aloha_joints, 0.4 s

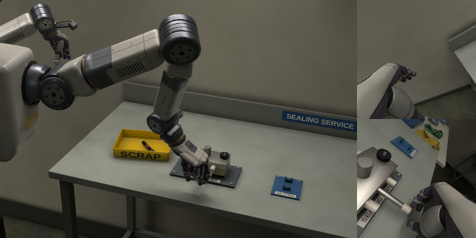R joints 0 118 -59 130 -137 59 -23, 210 -575 55, 1 0 -100, -17 -99 0, 24, tips 15 27 125, 24 67 126, 7 66 125, -10 41 65, -22 39 59. L joints 75 11 -61 88 38 -98 59, 625 -9 252, 0 0 -100, -100 0 0, 96, tips 15 12 123, 21 -106 124, 4 -106 125, -13 -107 122, -28 -104 102. Torso joints 741. Base. Camera -1049 -684 888, 89 12 -45, 14 -99 3
[1.318, 0.189, -1.057, 1.529, 0.670, -1.717, 1.027, 1.00, 0.015, 0.012, 0.123, 0.021, -0.106, 0.124, 0.004, -0.106, 0.125, -0.013, -0.107, 0.122, -0.028, -0.104, 0.102, -0.003, 2.062, -1.035, 2.268, -2.390, 1.021, -0.397, 0.26, 0.015, 0.027, 0.125, 0.024, 0.067, 0.126, 0.007, 0.066, 0.125, -0.010, 0.041, 0.065, -0.022, 0.039, 0.059, 0.741, 0.000, 0.000, 0.000]

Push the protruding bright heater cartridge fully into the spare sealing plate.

[1.318, 0.188, -1.058, 1.525, 0.670, -1.716, 1.026, 1.00, 0.015, 0.012, 0.123, 0.021, -0.106, 0.124, 0.004, -0.106, 0.125, -0.013, -0.107, 0.122, -0.028, -0.104, 0.102, -0.009, 2.020, -0.955, 2.275, -2.336, 1.104, -0.422, 0.26, 0.015, 0.027, 0.125, 0.024, 0.067, 0.126, 0.007, 0.066, 0.125, -0.010, 0.040, 0.066, -0.022, 0.040, 0.059, 0.741, 0.000, 0.000, 0.000]
